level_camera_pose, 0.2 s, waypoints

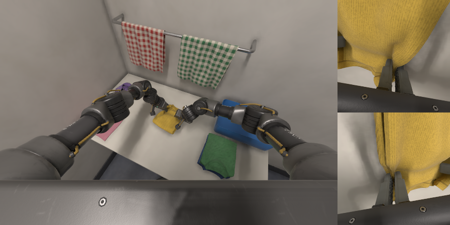R 80 738 450, -16 90 40, -90 -30 31, 6. L -24 734 519, 41 90 13, -80 28 53, 7. Base. Head 0 56. Camera 758, 0 83 56, 100 0 0
R520684363484590540410470531006 L494684380541590513420528553007 B500500500 E500500

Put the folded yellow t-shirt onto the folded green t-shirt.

R520682363485591539410471532005 L493681380542590512424527560005 E497500
